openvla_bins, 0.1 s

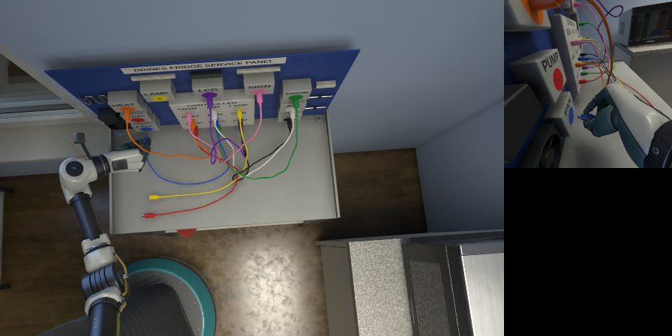R -320 -81 1213, 27 -54 80, 96 19 -20, 0, tips 8 36 123, 16 56 125, 7 45 63, -10 43 56, -22 42 51. Base. Camera 1270, 0 -18 -98

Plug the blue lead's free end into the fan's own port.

123 134 132 128 123 127 0 128 127 128 128 128 128 128 128 128 128 128 128 128 128 128 128 128 128
